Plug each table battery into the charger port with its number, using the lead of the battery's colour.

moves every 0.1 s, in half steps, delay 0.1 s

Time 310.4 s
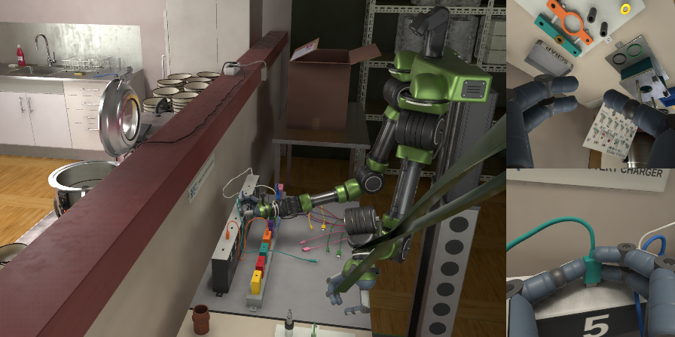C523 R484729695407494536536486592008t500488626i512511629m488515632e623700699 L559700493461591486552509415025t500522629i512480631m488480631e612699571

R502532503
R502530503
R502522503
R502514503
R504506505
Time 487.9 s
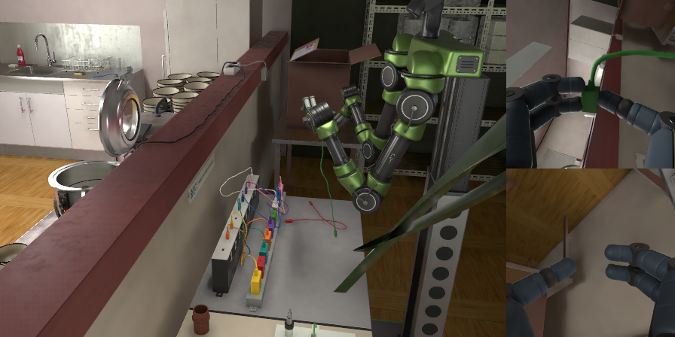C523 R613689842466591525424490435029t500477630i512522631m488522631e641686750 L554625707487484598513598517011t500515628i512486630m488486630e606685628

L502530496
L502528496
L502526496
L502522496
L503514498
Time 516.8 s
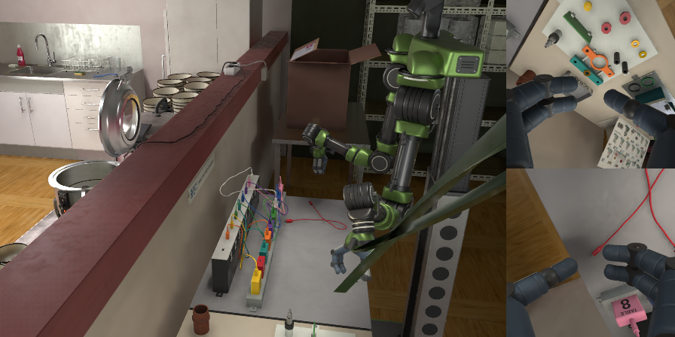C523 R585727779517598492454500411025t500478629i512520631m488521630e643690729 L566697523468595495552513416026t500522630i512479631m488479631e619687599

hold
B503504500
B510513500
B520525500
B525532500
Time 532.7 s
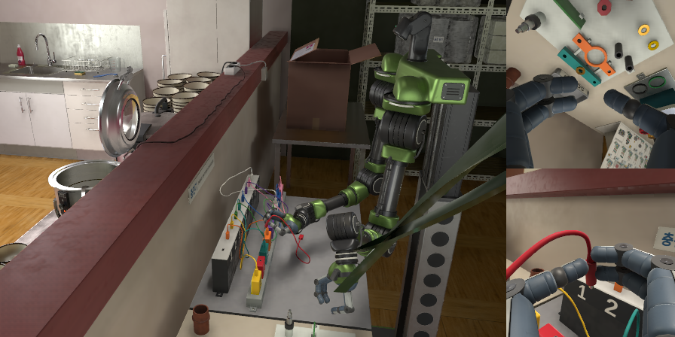C523 R513715629415469457464476590003t500489626i512509630m488510630e629707710 L554715512468595495552513416026t500522630i512479631m488479631e607705588

R471608442484508457500
R479592461487506465500
R489560481494504477500
R497530492
hold
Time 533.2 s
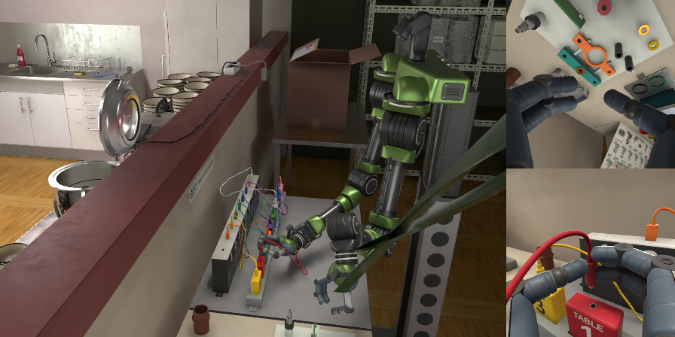C523 R507735619407488464465494593003t500489626i512509630m488510630e617704700 L554715512468595495552513416026t500522630i512479631m488479631e607705588

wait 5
R501498502
hold
R501498502
hold
hold
R505512506
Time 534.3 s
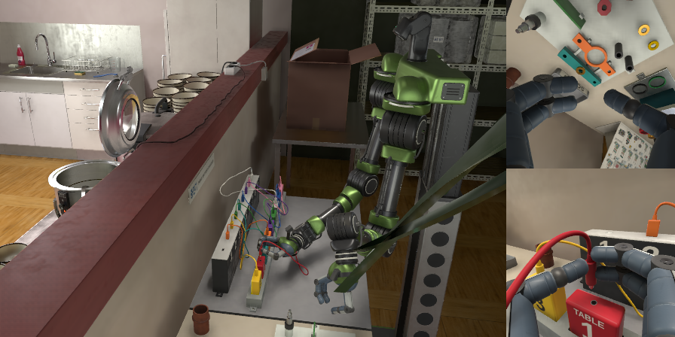C523 R507736619407489464465494593003t500489626i512509630m488510630e617704700 L554715512468595495552513416026t500522630i512479631m488479631e607705588

R507524510
R506528508
R501520504
R498512501
R497510500
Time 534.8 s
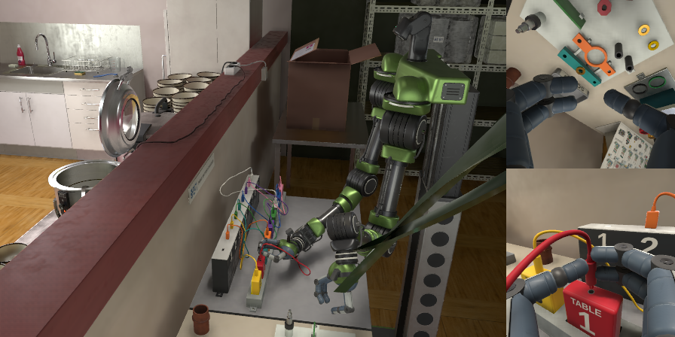C523 R507740619407489464465494593003t500489626i512509630m488510630e615703699 L554715512468595495552513416026t500522630i512479631m488479631e607705588

R500512500
R501512502
hold
hold
hold
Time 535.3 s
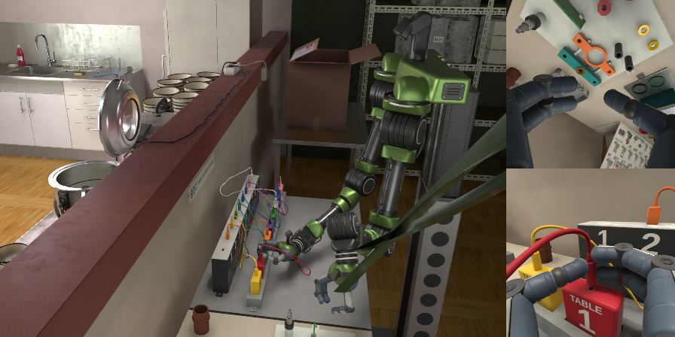C523 R507741619407488464465494593003t500489626i512509630m488510630e614703698 L554715512468595495552513416026t500522630i512479631m488479631e607705588

hold
hold
hold
R504508502
hold
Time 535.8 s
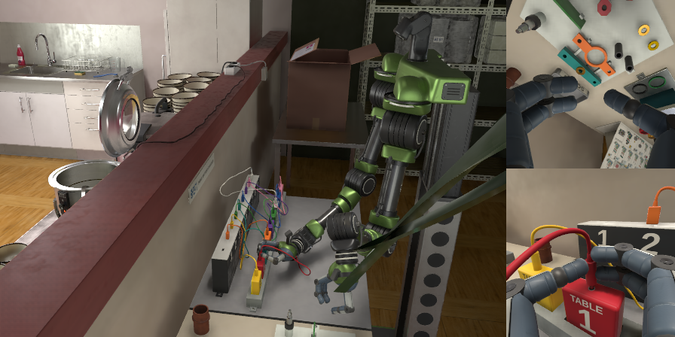C523 R507741619407489464465494593003t500489626i512509630m488511630e614703698 L554715512468595495552513416026t500522630i512479631m488479631e607705588

R504498502
R501486502496500501500
R500474503
R498464501495500504500
R501468502
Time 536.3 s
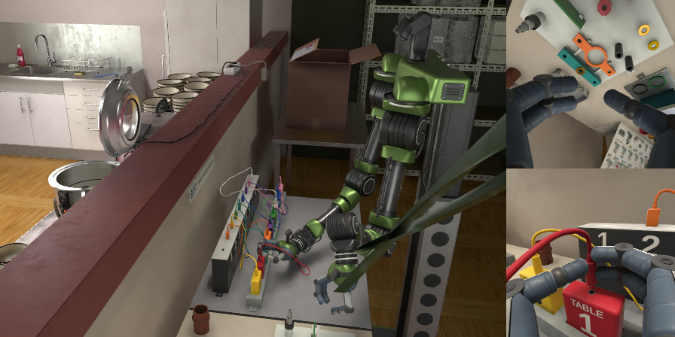C523 R506738619407488464465496593003t500489626i512509630m488510630e615703699 L554715512468595495552513416026t500522630i512479631m488479631e607705588

hold
R504490502
hold
hold
R504500502
R508510504502500496500
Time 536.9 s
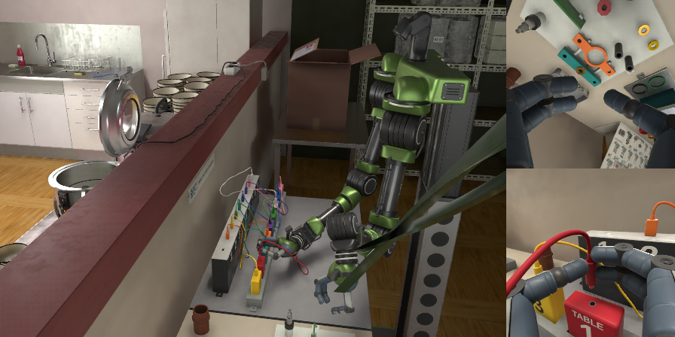C523 R507736619407487465465496593003t500489626i512509630m488510630e616703699 L554715512468595495552513416026t500522630i512479631m488479631e607705588

R515522507505500494500
R512524506
R505518504
R497512500
R496510498
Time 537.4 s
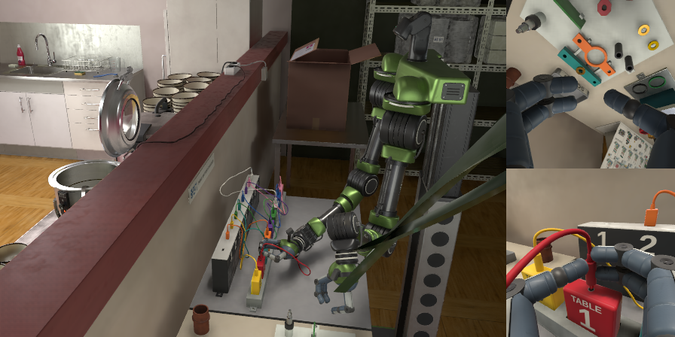C523 R508740620407490464465495593003t500489626i512509630m488510630e617704700 L554715512468595495552513416026t500522630i512479631m488479631e607705588

R497510500
R501512502
R504510502
hold
hold
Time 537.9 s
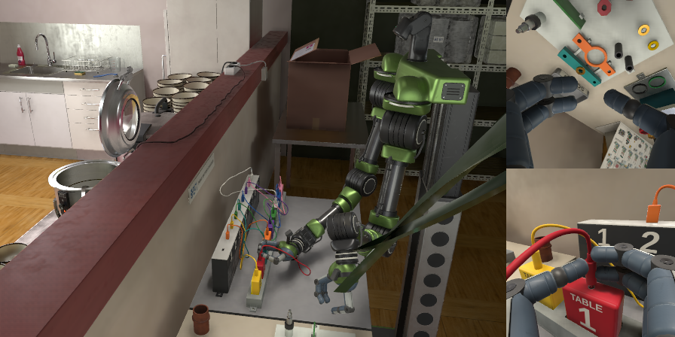C523 R507741619407490464465495593003t500489626i512509630m488511630e615703699 L554715512468595495552513416026t500522630i512479631m488479631e607705588

hold
R502514503
R502520503
R502524503
R502528503
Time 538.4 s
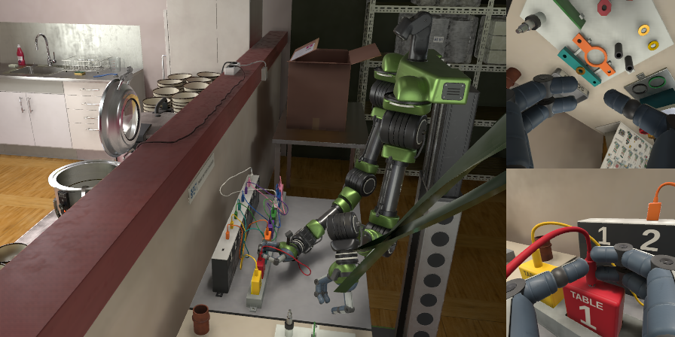C523 R507743619407490464464495593002t500491626i512509630m488510630e614703698 L554715512468595495552513416026t500522630i512479631m488479631e607705588

R502526503500500497500
R502530503502500496500
hold
hold
R504514505
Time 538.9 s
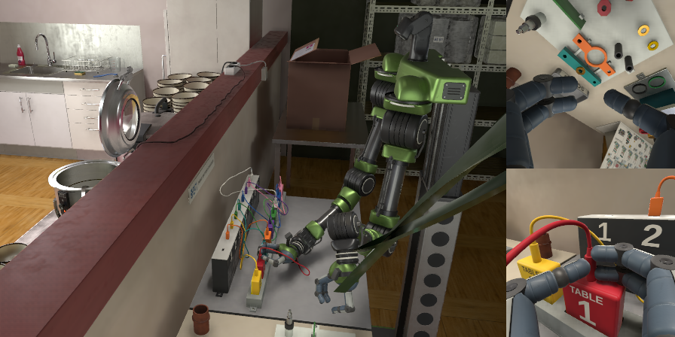C523 R507744619407490464464494593002t500491626i512509631m488510630e612702697 L555715512468595495552513416026t500522630i512479631m488479631e607705588

R504506505
R504504505
R502502503
hold
hold
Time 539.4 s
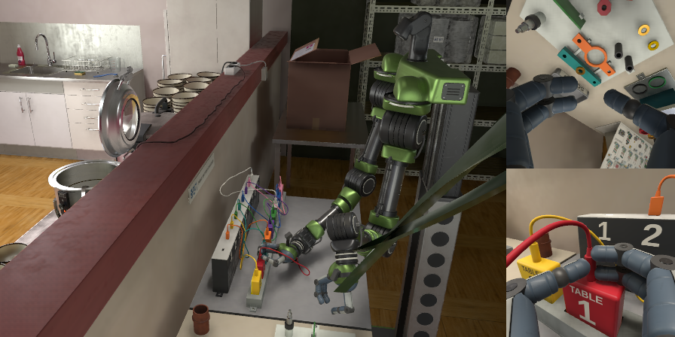C523 R507744619407492464464494593002t500491626i512509631m488510630e613703698 L554715512468595495552513416026t500522630i512479631m488479631e607705588

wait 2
Rt500507496i500492495m500492496
R505498504500500497500t500502499i500497499m500497499
R520492508503500490500t500499500i500501500m500501500
R535484514508498484500t500498500i500502500m500502500
R548474525517494483500t500496500i500504500m500504500
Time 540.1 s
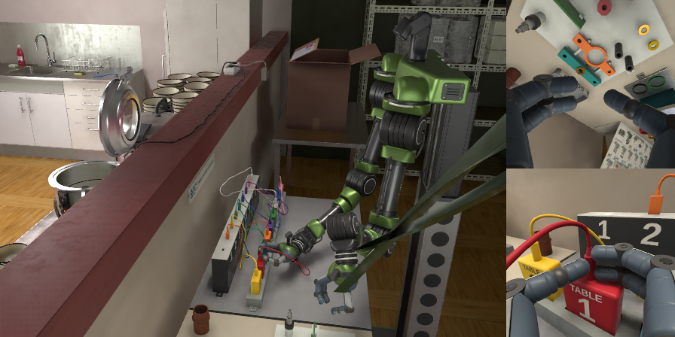C523 R508744620407495464464494593003t500490626i512509631m488511631e615703699 L554715512468595495552513416026t500522630i512479631m488479631e607705588

R548470537526488484500t500492501i500510500m500508500
R549468548535482487500t500492502i500510500m500508500
R549470554541476488500t500493503
R552470559548472488500
R556470564553468489500
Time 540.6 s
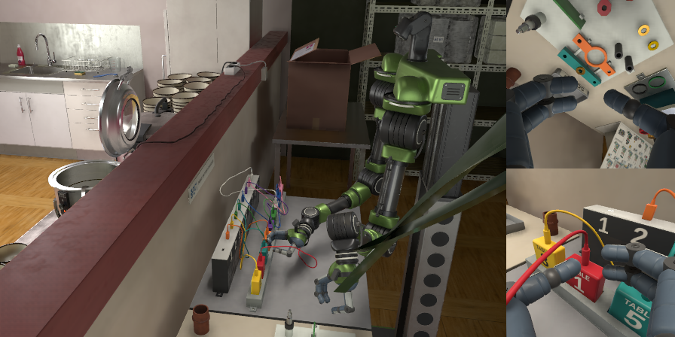C523 R518738627412513454452480586022t500481628i512520631m488519630e630707710 L554715512468595495552513416026t500522630i512479631m488479631e607705588

R558470567559464490500t500498501m500501500
R557472565556462492500
R548476557550466494500
R532484538532476497500
R517492520
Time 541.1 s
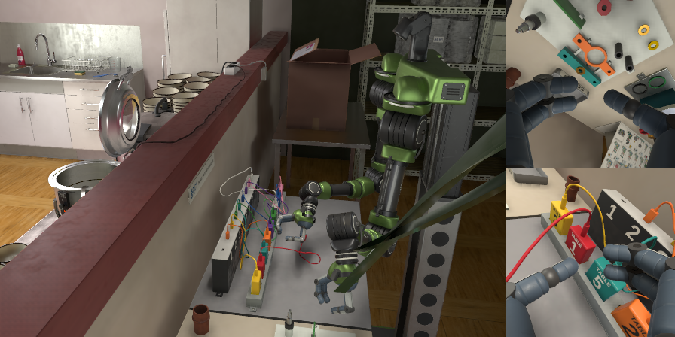C523 R529733639426537443432456559025t500479629i512521631m488520631e638707715 L554715512468595495552513416026t500522630i512479631m488479631e607705588

hold
hold
R503498500500500500500
hold
hold
hold
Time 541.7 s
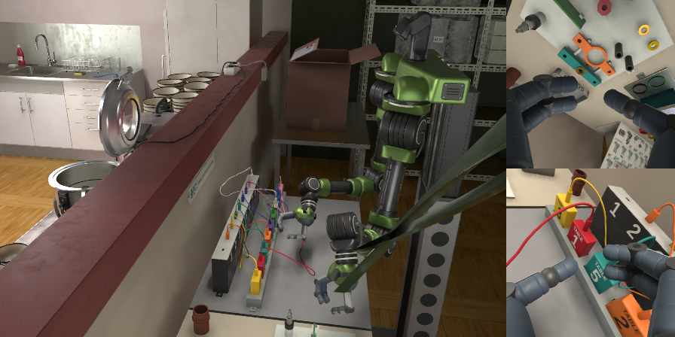C523 R531732640429540443430454555025t500479629i512521631m488520631e638707715 L554715512468595495552513416026t500522630i512479631m488479631e607705588

R511496529507498503500 L499500530499510498500
R522494561516496506500 L497502564498522497500
R536492602527492507500 L493504606495538494500
R543492629534490510500 L493506633494550492500
R548492645540490511500 L491508649493556490500
R547494651543490511500 L492510653495560489500
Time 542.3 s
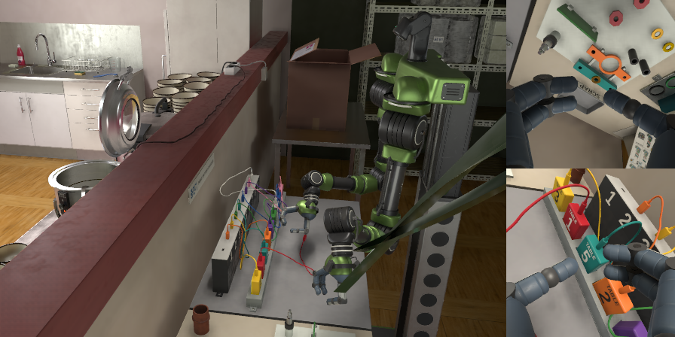C523 R536731656429545446430444544025t500479630i512521631m488520631e647707717 L553716529471596499533509406026t500522630i512479631m488479631e615707600

R544494651544492510500 L492514653496560491500
R543494652545492507500 L493516651496560491500
R541494653545494507500 L493520651497560492500
R541494653545494507500 L493524651497562492500
R541494653545494507500 L495528651499562491500
